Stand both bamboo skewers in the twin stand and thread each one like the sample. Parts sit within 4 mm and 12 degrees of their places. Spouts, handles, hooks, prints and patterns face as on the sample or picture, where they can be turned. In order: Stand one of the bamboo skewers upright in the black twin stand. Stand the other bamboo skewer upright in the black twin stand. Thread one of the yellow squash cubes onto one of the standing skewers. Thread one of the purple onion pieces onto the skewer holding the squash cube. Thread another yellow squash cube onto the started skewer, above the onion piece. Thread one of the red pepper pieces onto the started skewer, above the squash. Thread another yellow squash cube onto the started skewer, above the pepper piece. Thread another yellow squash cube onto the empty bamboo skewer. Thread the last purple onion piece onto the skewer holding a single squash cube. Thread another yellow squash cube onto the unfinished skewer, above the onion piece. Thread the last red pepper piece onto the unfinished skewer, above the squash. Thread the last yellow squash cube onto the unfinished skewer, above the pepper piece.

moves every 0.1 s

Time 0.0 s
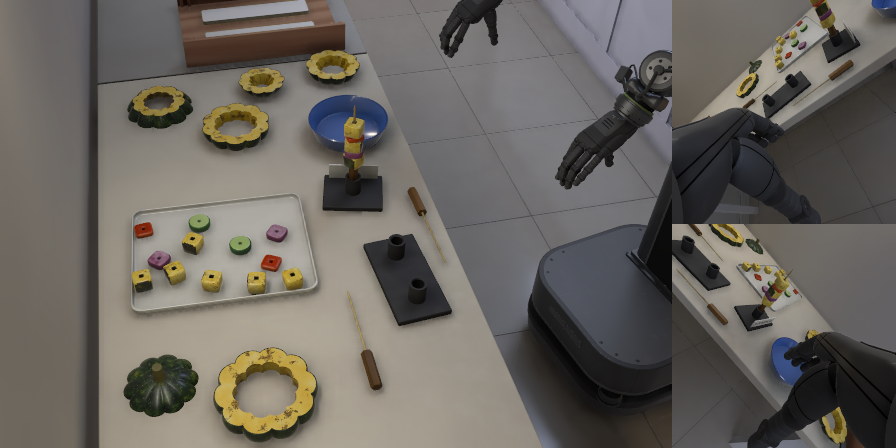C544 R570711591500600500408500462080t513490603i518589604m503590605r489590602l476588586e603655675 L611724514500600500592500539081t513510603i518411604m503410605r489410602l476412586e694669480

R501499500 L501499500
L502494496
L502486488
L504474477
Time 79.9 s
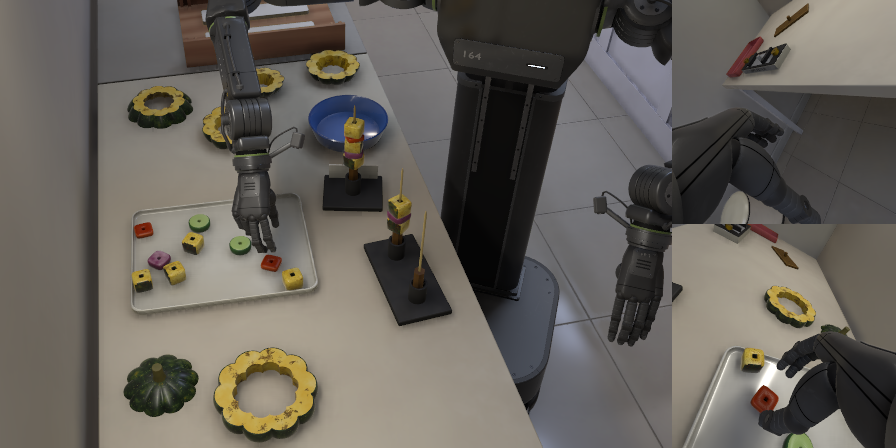C544 R476746497522598497484501401047t512509604i520569606m505569606r492534556l482533550e458677590 L612742450500600500531500595081t513510603i518411604m503410605r489410602l476412586e688694505

R466510503500515502500
R479505502500509502500
hold
hold
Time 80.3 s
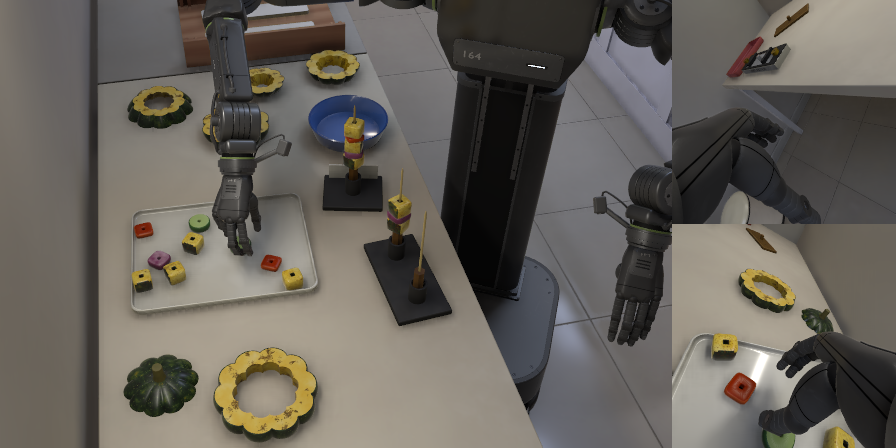C544 R466748497519598495471500404047t512509604i520569606m505569606r492534556l482533550e458678591 L612742450500600500531500595081t513510603i518411604m503410605r489410602l476412586e688694505

hold
hold
R507504498499501500500
R514510496
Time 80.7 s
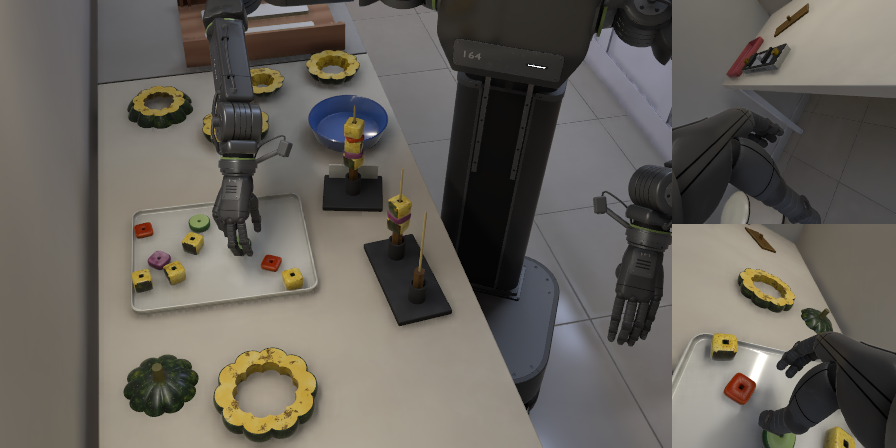C544 R467749497519598494470500404047t512509604i520569606m505569606r492534556l482533550e458678591 L612742450500600500531500595081t513510603i518411604m503410605r489410602l476412586e688694505

R521519494
R523525493
R519526495
R513522497
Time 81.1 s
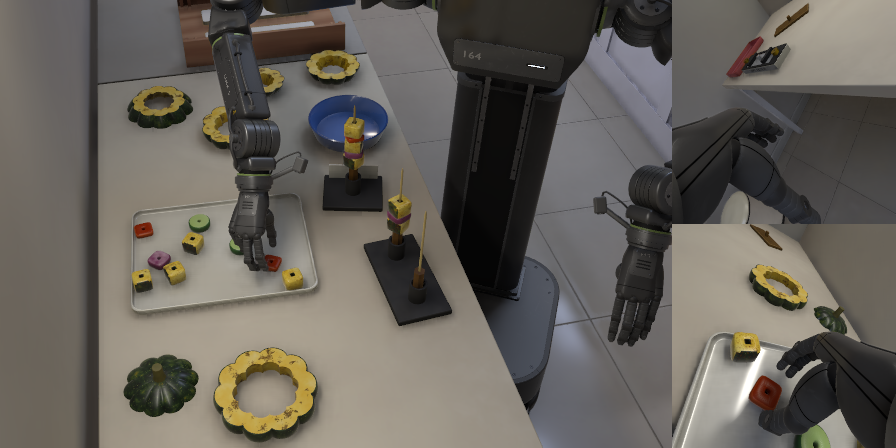C544 R473757495519598494470500405047t512509604i520569606m505569606r492534556l482533550e458681587 L612742449500600500531500595081t513510603i518411604m503410605r489410602l476412586e688694505

R506514500
R503507501500500500500
hold
hold
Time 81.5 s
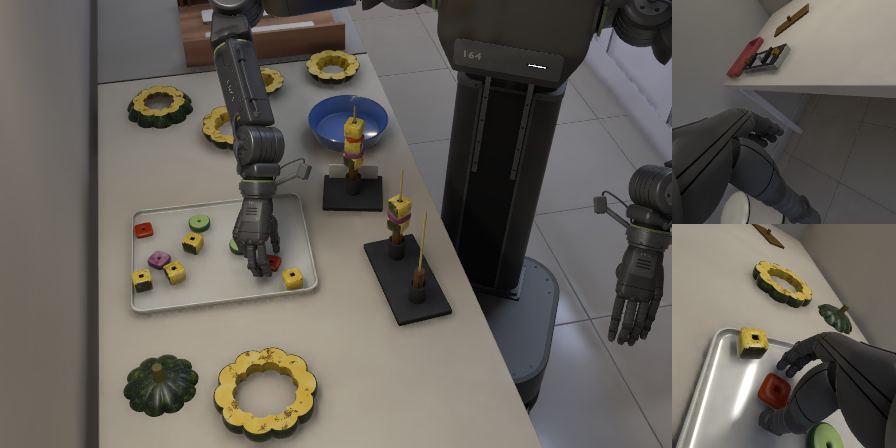C544 R474759494519598493470499405047t512509604i520569606m505569605r492534556l482533550e458682585 L612742450500600500531500595081t513510603i518411604m503410605r489410602l476412586e688694505

hold
R501502501m501499500
R501503502
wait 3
Rt500506500i499494500m500495501
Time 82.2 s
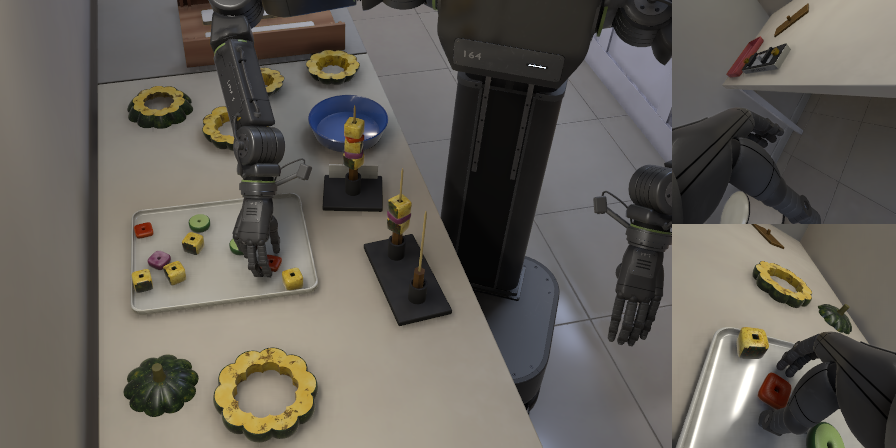C544 R474759494519598493470499405047t512509604i520569606m506569605r492534556l482533550e459682585 L612742450500600500531500595081t513510603i518411604m503410605r489410602l476412586e688694505

R501503502t500512500i499489500m500489501
R501504502t500512500i500488500m500488501
Rt500511500i500487500m499488500
Rt501498500i500499500m499488500
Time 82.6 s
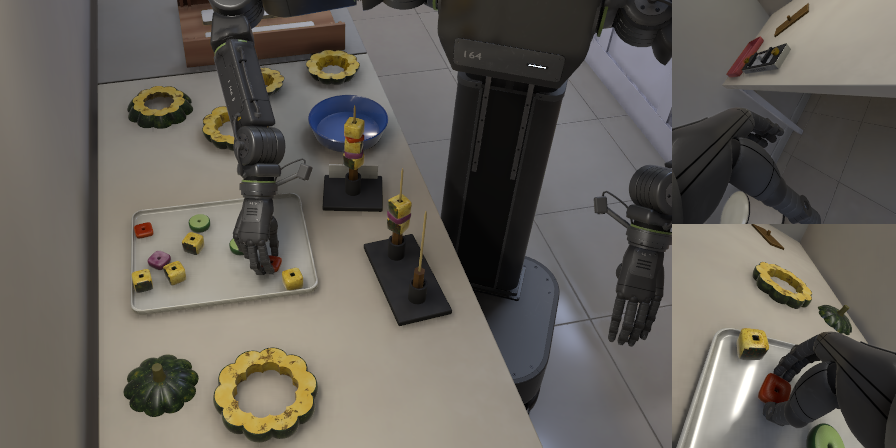C544 R475759494518598493470499405029t512518605i520559606m506561605r492534556l482533550e459682585 L612742450500600500531500595081t513510603i518411604m503410605r489410602l476412586e688694505

Rt501504499i499497499m499499500
R500503503t502513497i499494498m499498499r500500498l500500499
R501501503t502521495i499491498m499496498l501500498
R502491502i499491497r500500497
